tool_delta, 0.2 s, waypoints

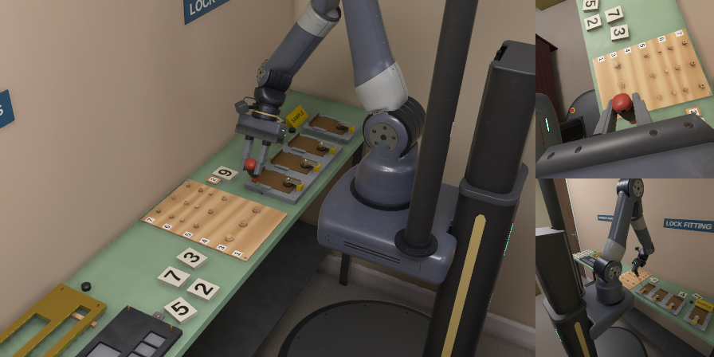R -21 881 1330, -23 87 -43, -88 0 48, 28. Base. Camera 1008, 1 57 82, 100 -2 0

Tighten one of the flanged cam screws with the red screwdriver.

R472500466500467500497 B500500500
